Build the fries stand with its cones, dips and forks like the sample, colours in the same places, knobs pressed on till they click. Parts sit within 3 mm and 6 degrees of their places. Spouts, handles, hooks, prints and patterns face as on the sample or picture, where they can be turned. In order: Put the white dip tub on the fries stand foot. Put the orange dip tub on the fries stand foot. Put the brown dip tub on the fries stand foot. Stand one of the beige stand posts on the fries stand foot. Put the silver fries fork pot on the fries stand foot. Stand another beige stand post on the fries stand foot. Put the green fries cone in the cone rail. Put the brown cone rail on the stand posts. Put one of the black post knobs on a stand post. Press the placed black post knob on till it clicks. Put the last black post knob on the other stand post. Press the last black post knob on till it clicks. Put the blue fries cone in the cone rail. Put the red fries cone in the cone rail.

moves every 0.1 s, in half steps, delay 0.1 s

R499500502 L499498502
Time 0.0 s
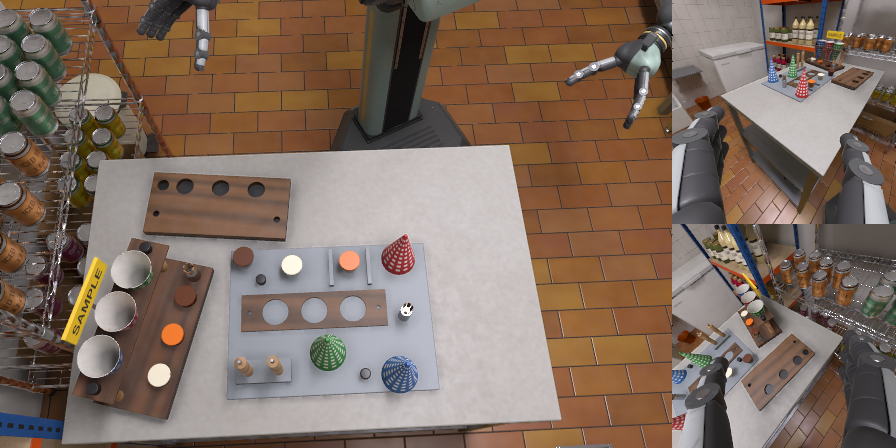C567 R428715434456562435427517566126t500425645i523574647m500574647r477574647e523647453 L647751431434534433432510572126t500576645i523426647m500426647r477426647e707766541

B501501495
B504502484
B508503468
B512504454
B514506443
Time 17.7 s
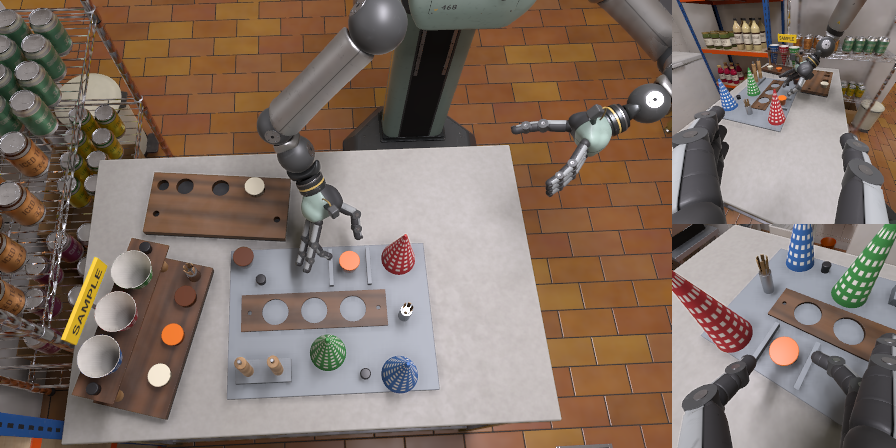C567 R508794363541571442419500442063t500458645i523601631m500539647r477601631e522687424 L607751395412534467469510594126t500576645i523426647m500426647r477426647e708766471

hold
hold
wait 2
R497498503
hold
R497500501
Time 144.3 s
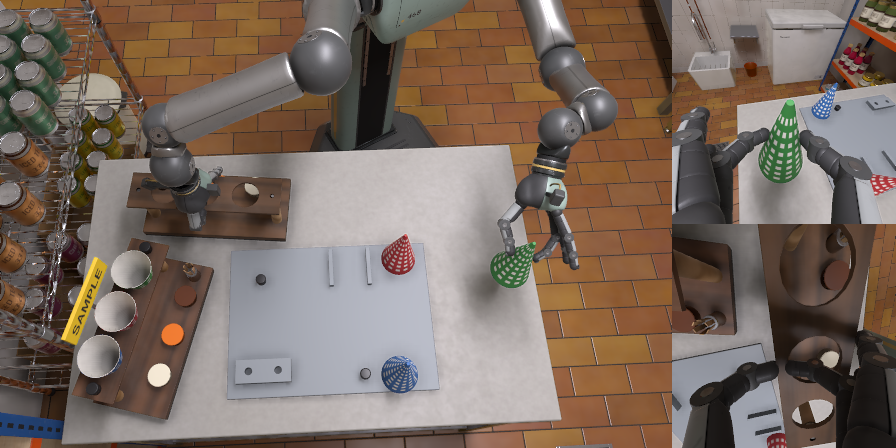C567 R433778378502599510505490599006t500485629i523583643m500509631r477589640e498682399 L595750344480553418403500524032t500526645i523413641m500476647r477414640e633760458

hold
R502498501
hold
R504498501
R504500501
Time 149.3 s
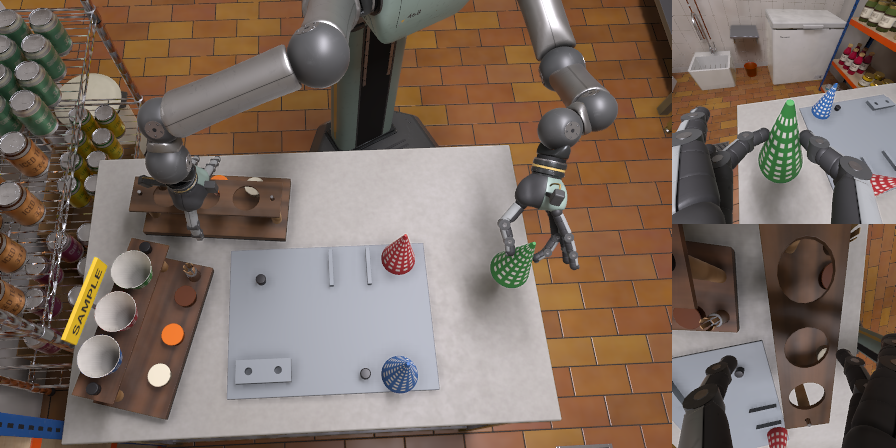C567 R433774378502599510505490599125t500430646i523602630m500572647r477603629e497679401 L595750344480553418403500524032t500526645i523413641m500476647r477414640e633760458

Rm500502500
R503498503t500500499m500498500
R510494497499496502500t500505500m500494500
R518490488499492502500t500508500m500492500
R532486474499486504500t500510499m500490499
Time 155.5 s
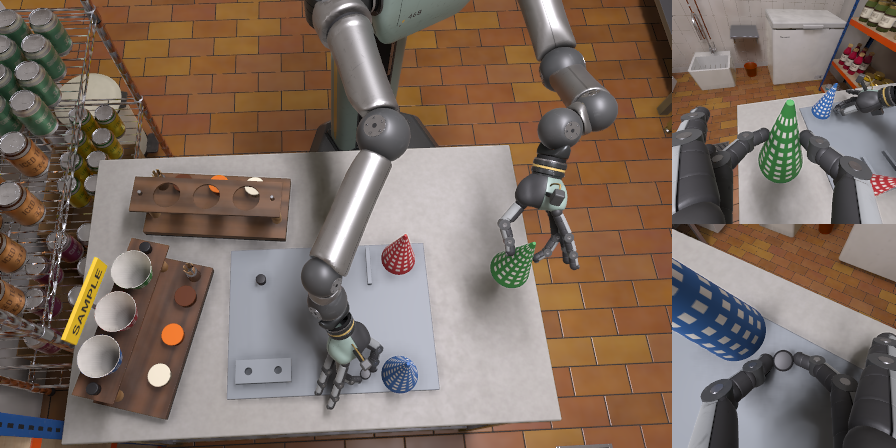C567 R520810295533582453419500442020t500481645i523599632m500519647r477602629e526723392 L595750344480553418403500524032t500526645i523413641m500476647r477414640e633760458

Rt500505497i500501499m500486495r500497502
Rt500510495i500498502m500480491r500494505
Rt500512495i500495504m500481492r500494505
Rt500513495i500494504m500481492r500494505
Ri500494504m500482493r500494505
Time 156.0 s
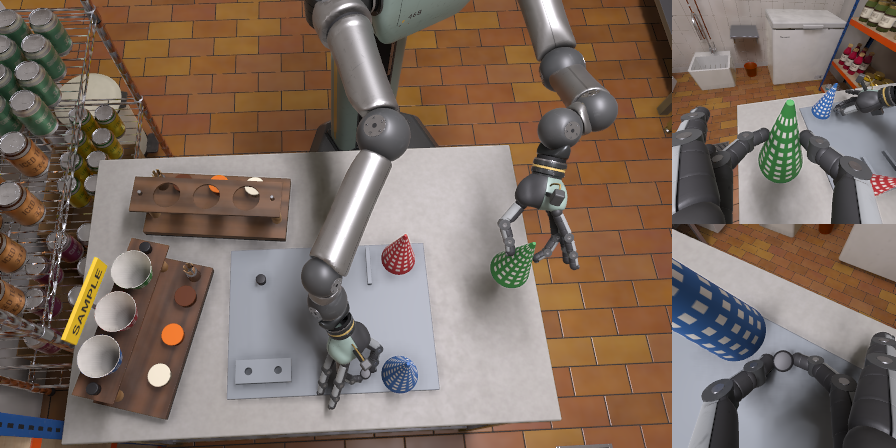C567 R520810295533582454419500442018t500481644i523595636m500516646r477597634e526723392 L595750344480553418403500524032t500526645i523413641m500476647r477414640e633760458

Ri500495503r500493505
Ri500493504
hold
Rt500512496i500493504r500494504e483492493
Ri500494503r500493504e476478495
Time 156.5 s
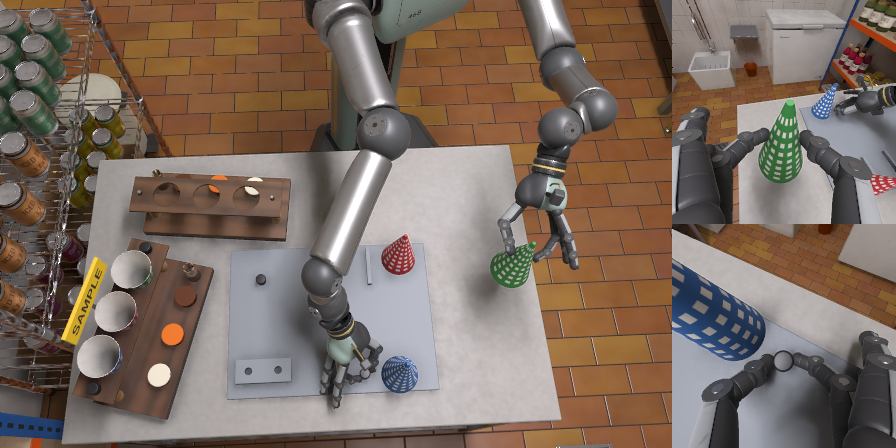C567 R520810295533582453419499442018t500481644i523586641m500516646r477592638e526722391 L595750344480553418403500524032t500526645i523413641m500476647r477414640e633760458

Re472476494
R501498503i500496502r500494504e470478495
Ri500496501r500493504e466480493
R501496503e472484495
R500490504e484490498
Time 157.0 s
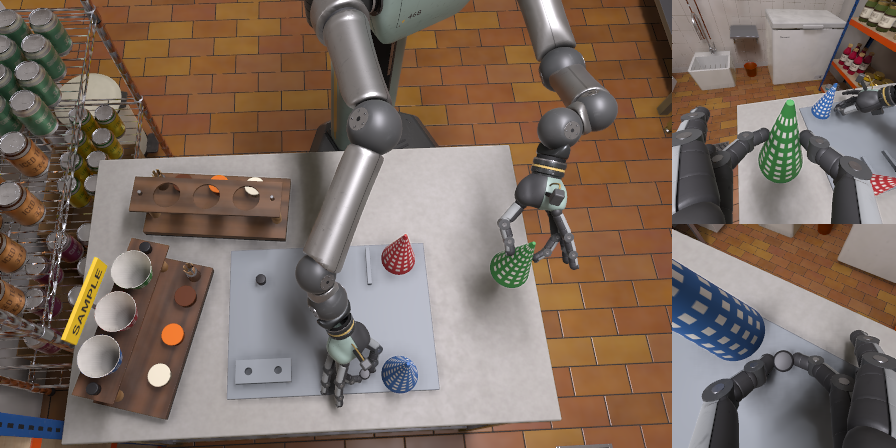C567 R519810295532582453418499442018t500481644i523578645m500516646r477589639e520714391 L595750344480553418403500524032t500526645i523413641m500476647r477414640e633760458

R502482507501502498500r500494504e500496500
R497460512501510498500r500494503e520480508
R495438517500518500500e536454518
R490428531500526500500
R485428539498532499500r500498501
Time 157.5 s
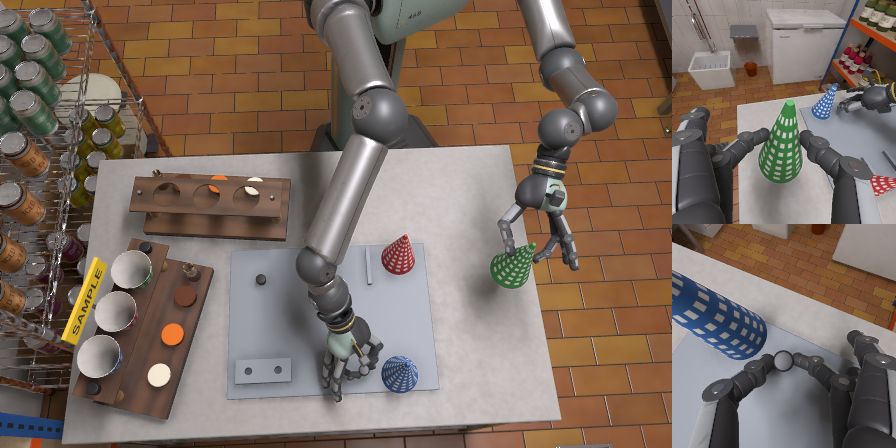C567 R519800298529582451413500450018t500481644i523577645m500516646r477581644e528703395 L595750344480553418403500524032t500526645i523413641m500476647r477414640e633760458

R481440544500536500500r500497501
R478450545500538500500
R481458544500538500500
R481462544500538500500
R483466545501538503500e540468541
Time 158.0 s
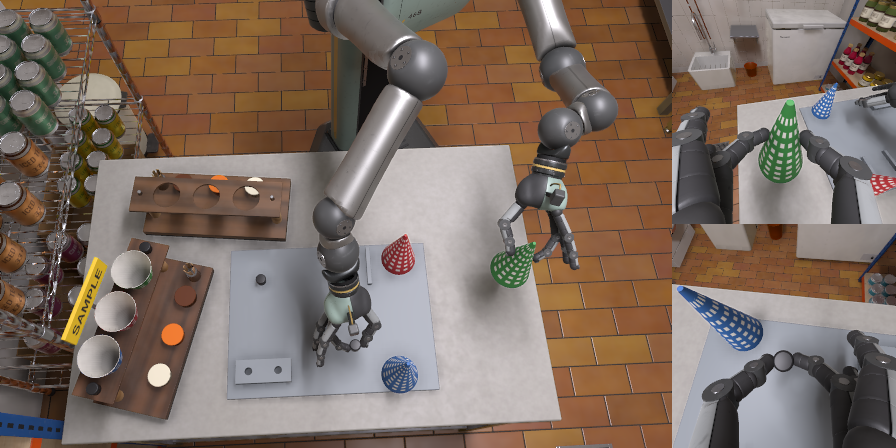C567 R513786309511582443402501482018t500481644i523577645m500516646r477578645e542689407 L595750344480553418403500524032t500526645i523413641m500476647r477414640e633760458

R483470545501538503500
R483472545500538500500
R481474544500538500500
R481476542502536501500
R484478541502536501500
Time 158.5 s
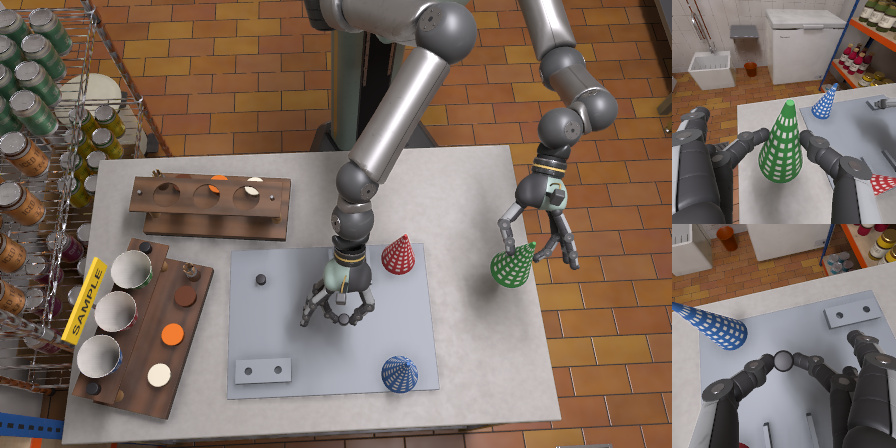C567 R507779321490582443402500518018t500481644i523577645m500516646r477578645e552682418 L595750344480553418403500524032t500526645i523413641m500476647r477414640e633760458

R484480541500538500500
R482480540499538502500e514480531
R482480540499538502500e494466526
R482480540500538500500e485460522
R481482542500538500500e480462518
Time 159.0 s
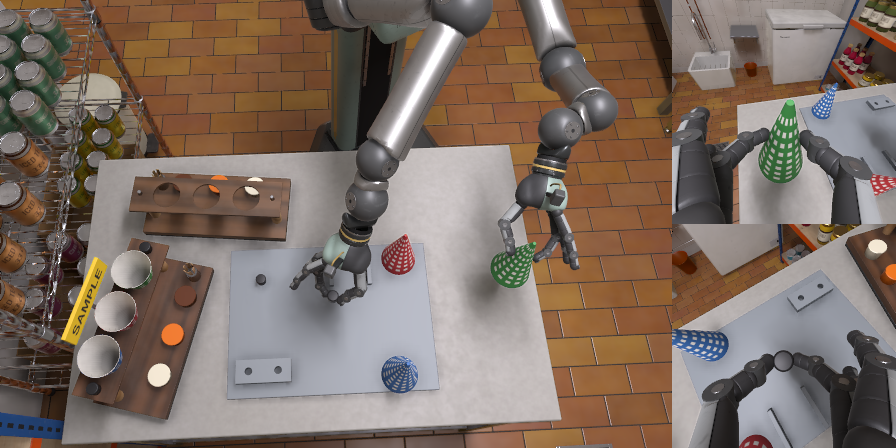C567 R502774332471582450414500551018t500481644i523577645m500516646r477578645e554674427 L595750344480553418403500524032t500526645i523413641m500476647r477414640e633760458

R481484542502538501500e484472513
R481484542502538501500e489480511
R482486540500538500500e488482508
R480486541500538500500e484482507
R479486543500538500500e487486506
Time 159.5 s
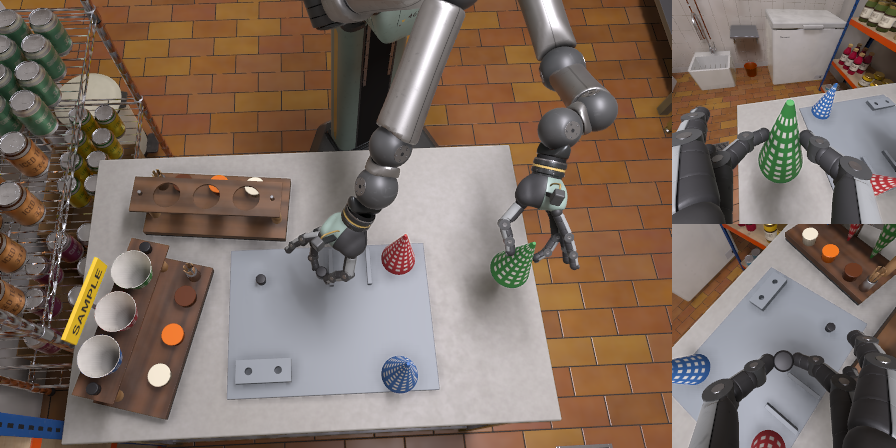C567 R497770343456582464438500578018t500481644i523577645m500516646r477578645e549667431 L595750344480553418403500524032t500526645i523413641m500476647r477414640e633760458

R479486543500536500500e494492504
R479486543500538500500e497496503
R480488546502538501500e496498500
R478490545502536501500e494496498
R475490548500538500500e493494497
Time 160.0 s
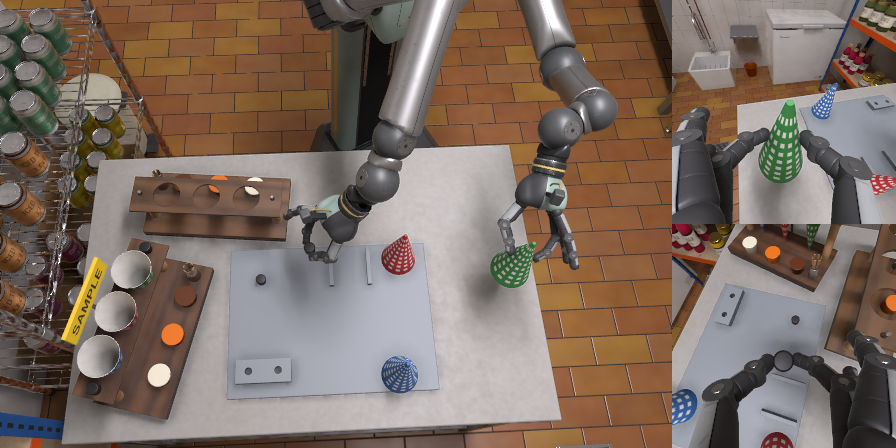C567 R491767355446582482469500595018t500481644i523577645m500516646r477578645e548664433 L595750344480553418403500524032t500526645i523413641m500476647r477414640e633760458

R474490550500538500500e491494496
R473492554500538500500e488494497 L500498504
R471494557500538500500e484492496
R470498561502538501500e481492495
R468502565502538501500e480492492
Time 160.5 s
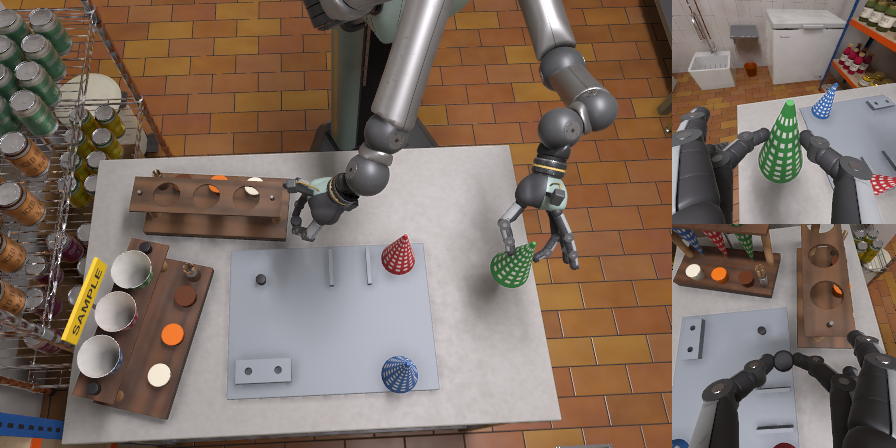C567 R484766369443582502504500600018t500481644i523577645m500516646r477578645e544661434 L595750344480553418403500524032t500526645i523413641m500476647r477414640e633760458

R469510563500534500500e481494488
R473516554500526500500e484498487
R482518536500516500500e493506484
R490514520500510500500e503512486
R498506510e506510491
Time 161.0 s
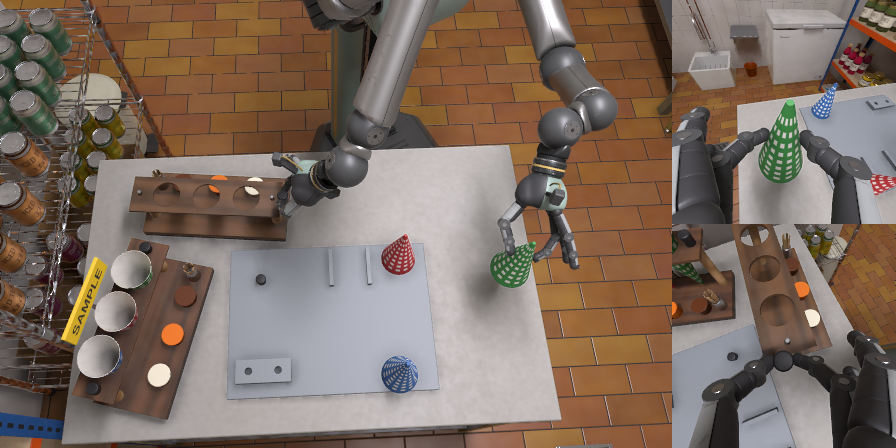C567 R477770382446582516528500596018t500481644i523577645m500516646r477578645e541660432 L595749344480553418403500524032t500526645i523413641m500476647r477414640e633760458

Re502506494
R501498503
hold
hold
hold
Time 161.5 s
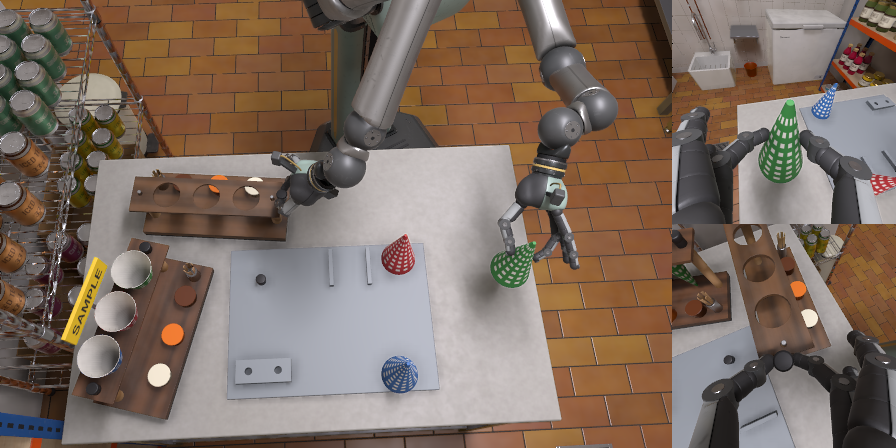C567 R477770383446582516529500596018t500481644i523577645m500516646r477578645e541661432 L595750344480553418403500524032t500526645i523413641m500476647r477414640e633760458

hold
R496498505
R491500505
R486500508
R481502510
R479504511
R481504510
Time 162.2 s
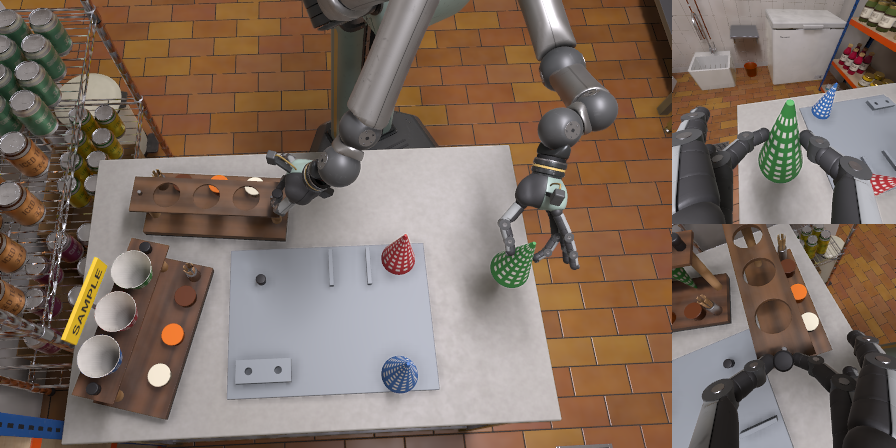C567 R473771384446582517529500596018t500481644i523577645m500516646r477578645e540661430 L595750344480553418403500524032t500526645i523413641m500476647r477414640e633760458

R489504506
R494506504
R497508503
R499508504
R501508503
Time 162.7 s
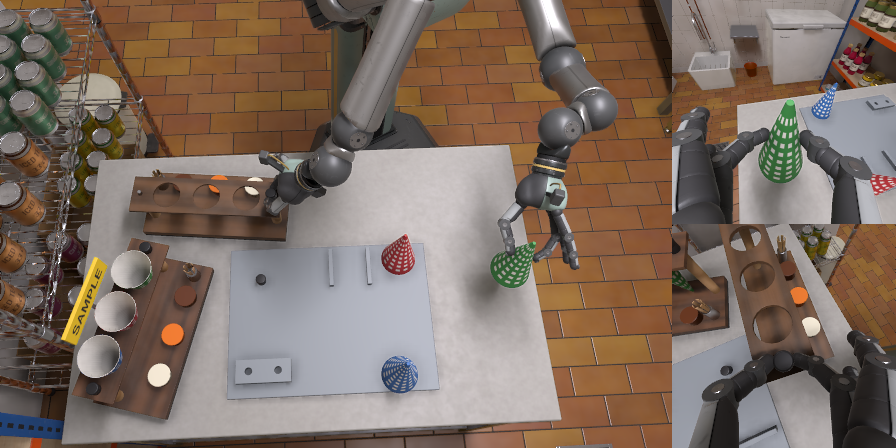C567 R470773385446582516529500596018t500481644i523577645m500516646r477578645e539662428 L595750344480553418403500524032t500526645i523413641m500476647r477414640e633760458

R503508503e510514491
R501506503e516516491
R501502503e516514493
R501500503e508510497
Re503506497
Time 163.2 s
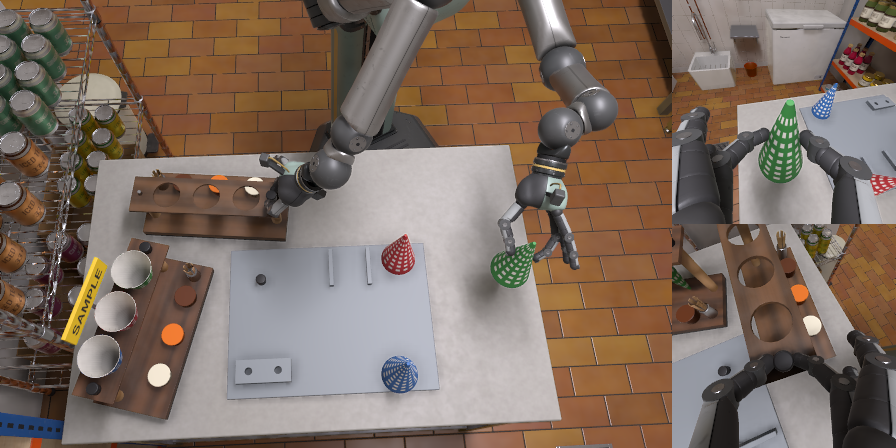C567 R471775385446582517529500596018t500481644i523577645m500516646r477578645e542664427 L595750344480553418403500524032t500526645i523413641m500476647r477414640e633760458

hold
hold
hold
hold
Rt500506498m500490497
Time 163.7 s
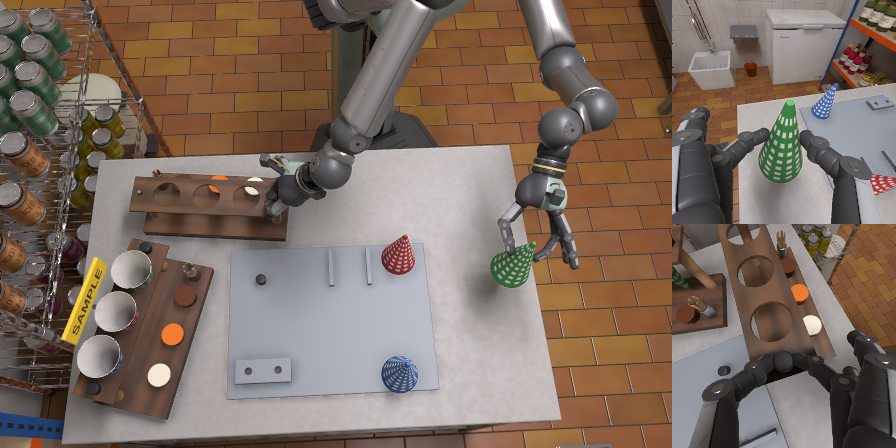C567 R470776385446582517529500596018t500481644i523577645m500516646r477578645e542664427 L595750344480553418403500524032t500526645i523413641m500476647r477414640e633760458

Rt500499500m500499500
Rm500501500
hold
Rt500499500m500501500
Ri500502499m500501500r500502499
Rt500496500i500503499m500504500r500503499
hold
Rt500498500i500507497r500507497
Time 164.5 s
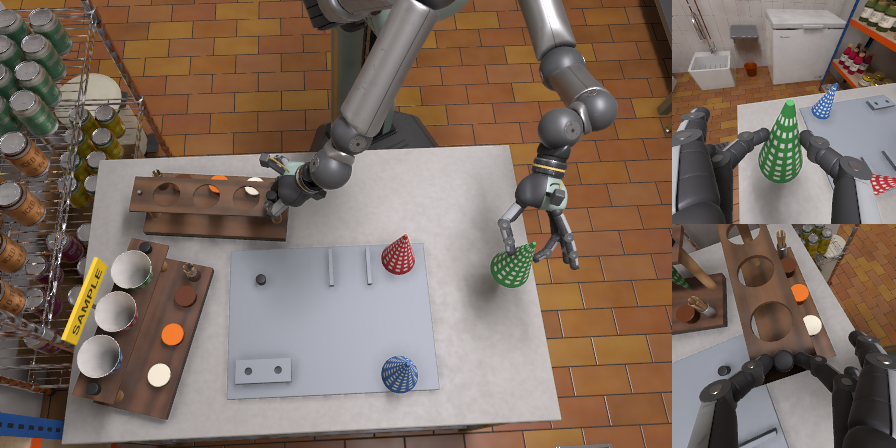C567 R471776385446582516529500596027t500477645i523580644m500521647r477580644e542664427 L595750344480553418403500524032t500526645i523413641m500476647r477414640e633760458

Rt500499500i500514492r500513492
R500496504i500516490r500514492
R500490504i500515490r500513491
R501482503i500510492r500511492
R501474503i500507495r500505496
